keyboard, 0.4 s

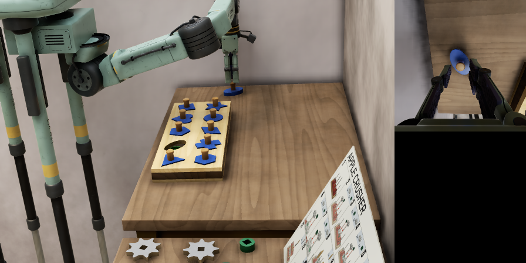R 65 686 1976, 0 100 0, -9 0 -100, 35. Base. Camera 751, -3 41 91, 100 8 0

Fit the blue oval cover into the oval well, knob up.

> f22 x11
